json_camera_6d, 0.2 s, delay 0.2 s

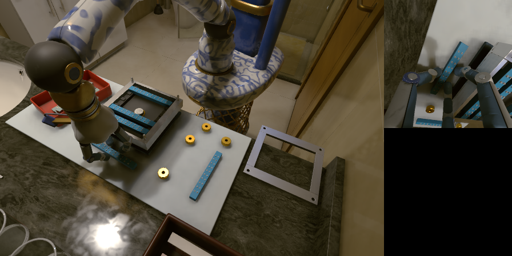R -196 51 529, 3 56 83, 53 -71 46, 29, tips 0 -22 147, 20 11 147, -19 11 147. Camera 481, 4 -64 -77
{"arm": {"position": [-0.196, 0.051, 0.529], "rotation": [-0.850, -0.424, 0.313, 0.526, -0.713, 0.464], "gripper": 0.029, "thumb": [0.000, -0.022, 0.147], "index": [0.020, 0.011, 0.147], "middle": [-0.019, 0.011, 0.147]}}

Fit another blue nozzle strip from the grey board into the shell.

{"arm": {"position": [-0.199, 0.058, 0.532], "rotation": [-0.853, -0.422, 0.309, 0.522, -0.679, 0.516], "gripper": 0.029, "thumb": [0.000, -0.023, 0.147], "index": [0.019, 0.012, 0.146], "middle": [-0.020, 0.011, 0.147]}}
